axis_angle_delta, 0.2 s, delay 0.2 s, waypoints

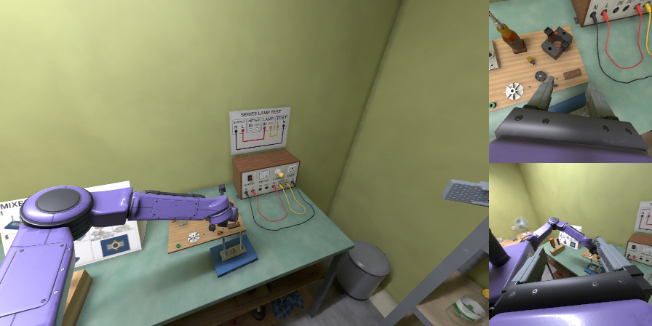R 321 -211 1365, 21 98 -7, 98 -21 1, 94. L 613 195 964, 59 8 -80, 10 -99 -2, 61. Base. Camera 138 20 1510, 85 19 -50, 22 -98 0

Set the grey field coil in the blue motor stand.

right position: 0.0 0.0 -0.1; rotation: -0.16 0.62 0.77 0.1
left position: 8.1 4.1 -1.8; rotation: -0.17 -0.09 -0.98 16.2; gripper: 9.3
base: 0.0 0.0 0.0
